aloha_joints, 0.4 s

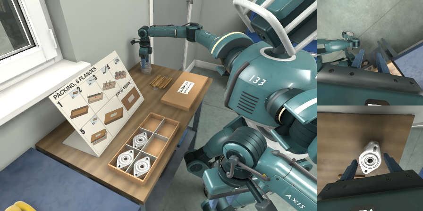R joints 61 85 -66 57 91 -83 -4, 349 -695 58, 1 0 -100, -42 -91 -1, 76. L joints 90 79 -73 133 102 -102 -34, 311 298 180, 0 0 -100, 100 0 0, 36. Torso joints 255. Base. Camera 515 497 679, -16 -76 -63, -98 21 0
[1.568, 1.371, -1.276, 2.321, 1.778, -1.785, -0.600, 0.33, 1.057, 1.475, -1.160, 0.987, 1.594, -1.457, -0.071, 0.69, 0.255, 0.000, 0.000, 0.000]

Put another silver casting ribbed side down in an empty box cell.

[1.568, 1.370, -1.276, 2.321, 1.778, -1.785, -0.600, 0.33, 1.045, 1.471, -1.165, 0.982, 1.601, -1.440, -0.073, 0.69, 0.255, 0.000, 0.000, 0.000]
